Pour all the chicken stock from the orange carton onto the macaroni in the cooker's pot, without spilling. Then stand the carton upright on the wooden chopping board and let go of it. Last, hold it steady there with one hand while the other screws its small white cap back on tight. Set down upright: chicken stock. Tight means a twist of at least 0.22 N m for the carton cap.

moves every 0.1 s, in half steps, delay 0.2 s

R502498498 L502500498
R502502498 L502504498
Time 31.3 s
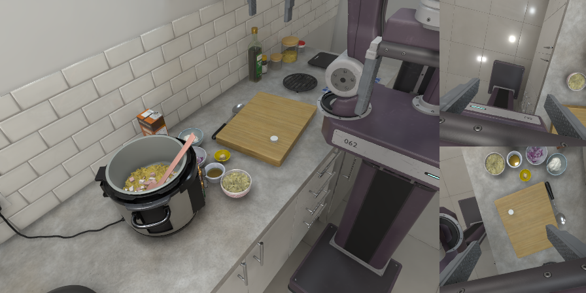C544 R527572457500600500426500567110e572525417 L561574332500600501426499567110e619530345

R502514498e500516500 L502514498e500516500
R502528498e500532500 L502528498e500532500
R502542498e502542500 L502542498e502542500
R502552498e504542498 L502554498e506540501
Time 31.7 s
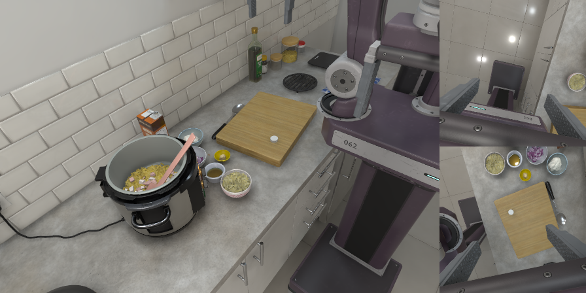C544 R527574457500600500426500567110e572526417 L561577332500600500426499567110e619531345

R502548498e504542498 L502550498e504540501
R502540498e502542500 L502540498e502540500
R504538498e500540500 L504538498e500540500
R504538498e500542500 L504540498e500542500
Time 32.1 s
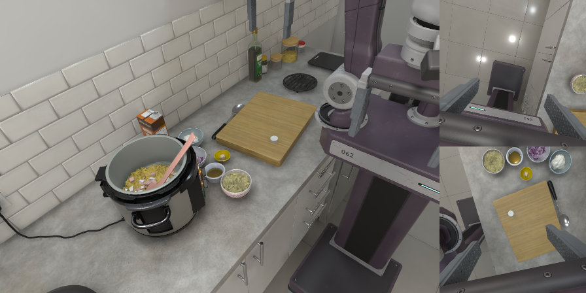C544 R527585457500600500426500567110e573535417 L561587332500600500426499567110e619540345

R502538498e500542500 L502540498e500542500
R502540498e500542500 L502540498e500542500
R502540498e500542500 L502540498e500542500
R502538498e500542500 L502540498e500542500
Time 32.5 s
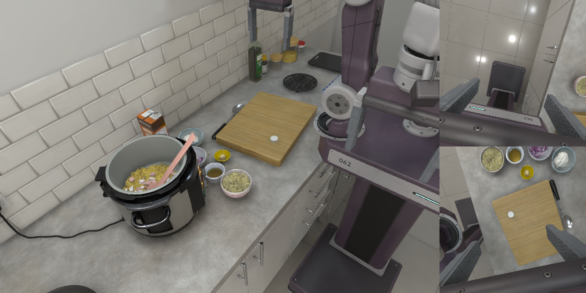C544 R527593457500600500426500567110e573544417 L562595332500600500426499567110e619549345

R502532498e498542502 L502534498e496544499
R502520498e496534502 L502520498e494536499
hold
hold
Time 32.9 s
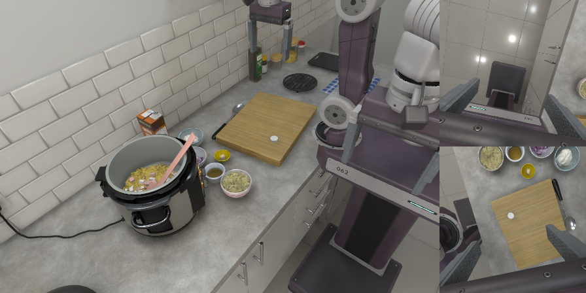C544 R527601456500600500426500567110e573553417 L562603332500600500426499567110e619558345

hold
hold
hold
R492502499500504502500
R480508498500508504500
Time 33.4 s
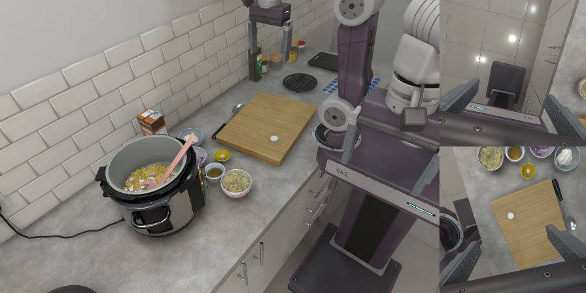C544 R527602456500600500426500567110e572555417 L562604332500600500426499567110e619560345

R460516499499514508500
R443524499499522512500
R428530501500528516500
R417534500498530518500
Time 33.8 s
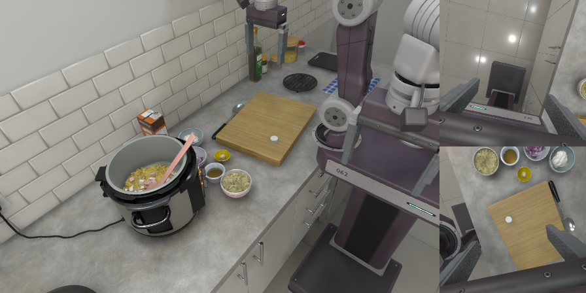C544 R522603457497600500430498571110e571555418 L562604332500600500426499567110e619560345

R413536501498532518500
R413536501500534518500
R413536501500534520500
R413534501498532520500
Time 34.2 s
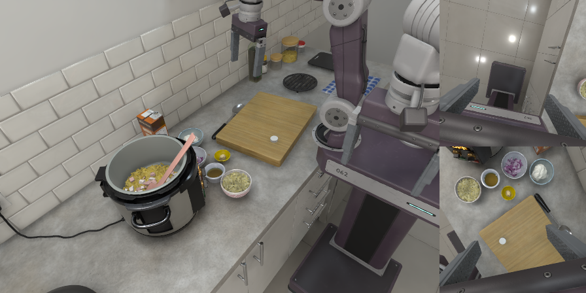C544 R506611457486599501448492585110e566555421 L561604332500600500426499567110e619560345

R413534501498532520500
R412534503500532520500 L502500500
R412534503500532520500
R414534503498534520500
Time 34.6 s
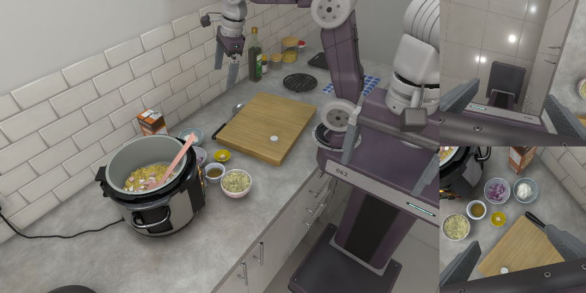C544 R487619458475597505471488595110e560557423 L562604332500600500426499567110e619560345

R414534503498534520500
R414534505500532520495
R414532505500532520500
R414532505500532520491
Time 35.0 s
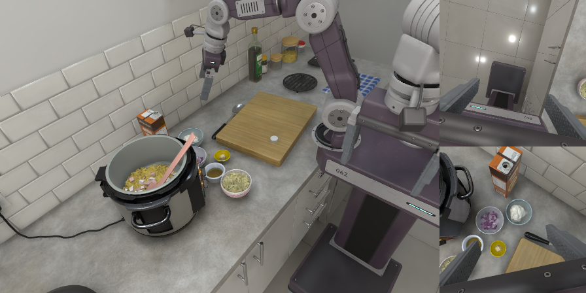C544 R468627458465593512497486599110e551560425 L561604332500600500426499567110e619560345

R414534505498532520500
R416534504498534520495
R416532504500534520500
R414532505500532520496
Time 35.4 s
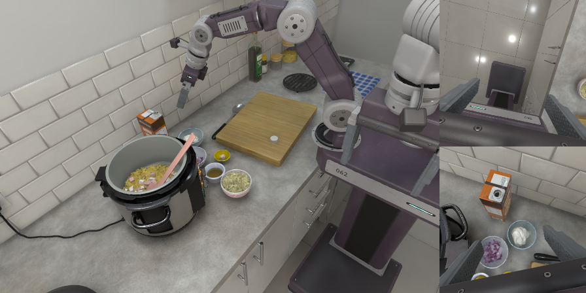C544 R450634460457588520522488597101e539566426 L561604332500600500426499567110e619560345

R414532505500532520500
R418532506500532520500
R426528505500528518500
R438522504500524516500
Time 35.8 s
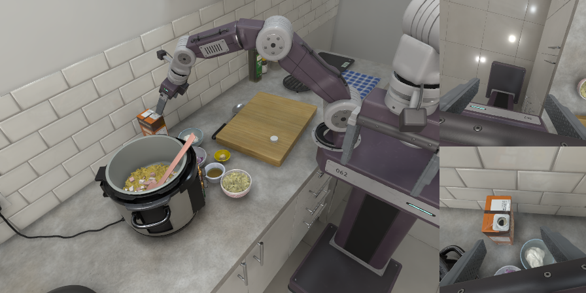C544 R432642461453583531546493589092e526576426 L561604332500600500426499567110e619560345

R456514503502518514500
R472508501501512510500
R488502501
hold
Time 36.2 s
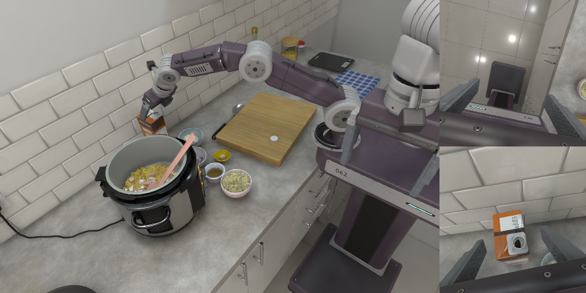C544 R418648461451578539561499579092e515590424 L561604332500600501426499567110e619560345

hold
hold
hold
hold
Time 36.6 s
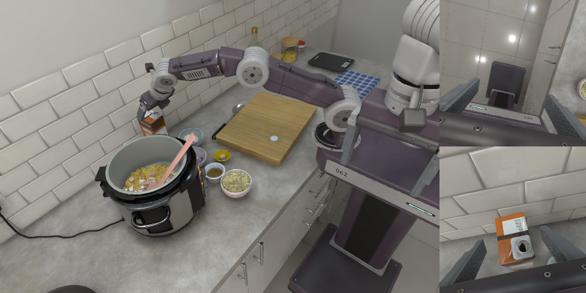C544 R416648461451577540563500577092e513593424 L561604332500600501426499567110e619560345

R506496501
R506494501
hold
hold
hold
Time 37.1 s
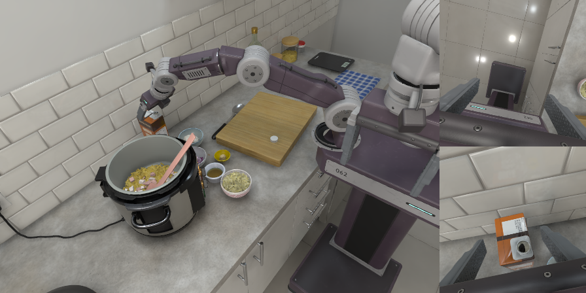C544 R417648462450577541563500578092e514592424 L561604332500600501426499567110e619560345

R502508500
R500520500
R496536502
R494546503
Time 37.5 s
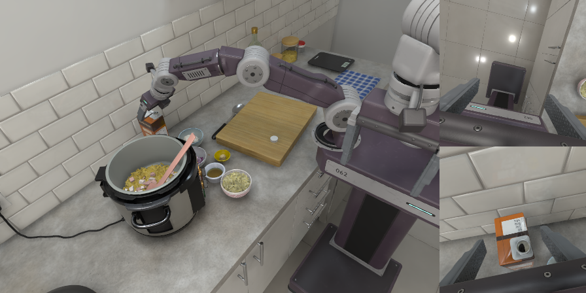C544 R416649462450577541563500578092e514592424 L561604332500600501426499567110e619560345

R493552505
R493550505
R493548507
R493544507
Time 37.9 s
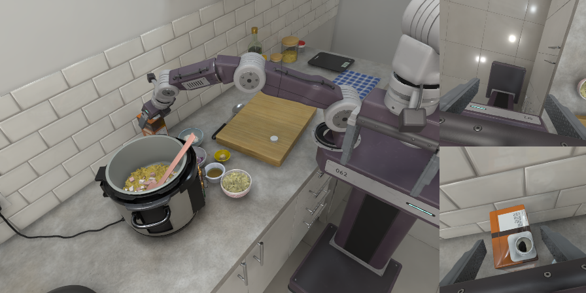C544 R415660463451577541563500577092e511597425 L561604332500600501426499567110e619560345

R495542507
R495538507
R497528504
R498518502
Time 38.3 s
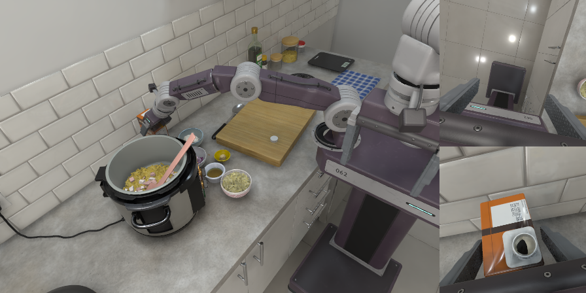C544 R413669464451577541563500577092e509604426 L561604332500600501426499567110e619560345

hold
hold
R504498500
hold
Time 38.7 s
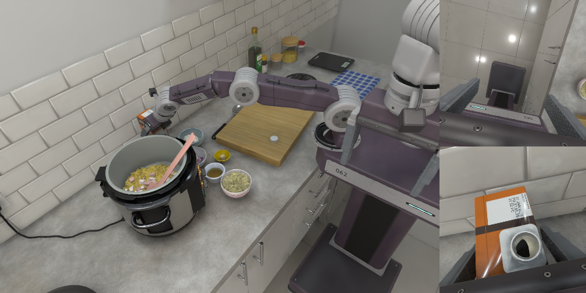C544 R412673465450577541563500577092e507609426 L561604332500600501426499567110e619560345

R504498500500500500460
R504496500500500500460
R504496500500500502460
R504498500500500502460
R502498500500500500490
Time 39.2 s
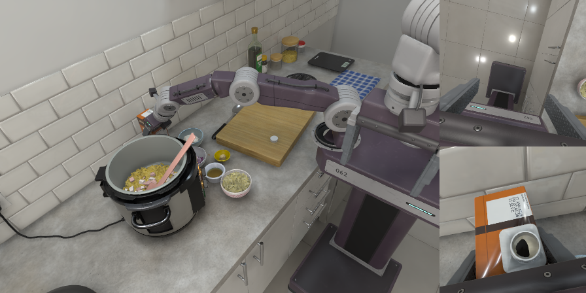C544 R412673465450577541563500577062e507609426 L561604332500600501426499567110e619560345

R502498500500500500490
R504498500502500500490
hold
hold
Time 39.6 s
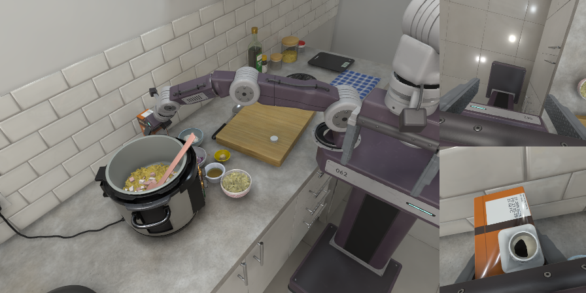C544 R412673465450577541563500577061e507608426 L561604332500600501426499567110e619560345

hold
hold
hold
hold
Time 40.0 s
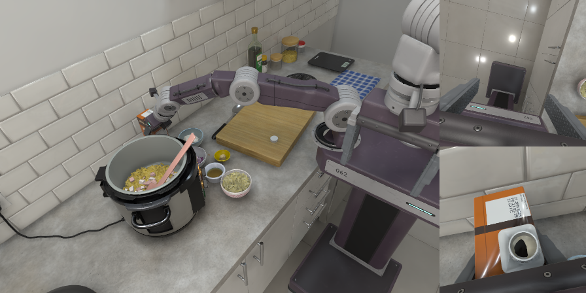C544 R412673465450577541563500577061e508608426 L561604332500600500426499567110e619560345

hold
R504494498
R506488497
R507474495
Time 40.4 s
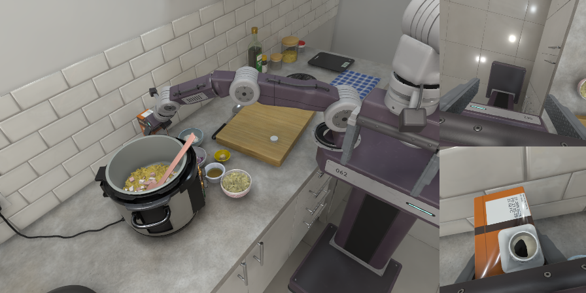C544 R412673465450577541563500577061e508608426 L561604332500600501426499567110e619560345

R511458493
R513438490
R519428488502498504500
R520410485504494501500
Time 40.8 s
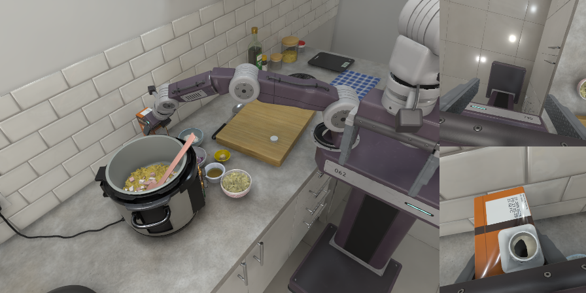C544 R412669464451577541563499577061e508605425 L561604332500600500426500567110e619560345

R522402481506490499500
R519398477510486499500
R519398475512482501500
R518394470514476500500
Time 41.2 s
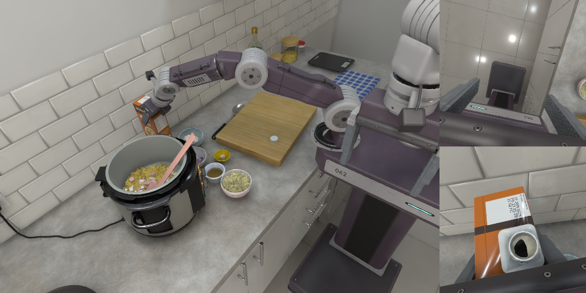C544 R416652461449576541559496581061e513593424 L561604332500600500426500567110e619560345

R518394466514472498500
R517396458512470499500
R514398452510468501500
R513402446506468501500
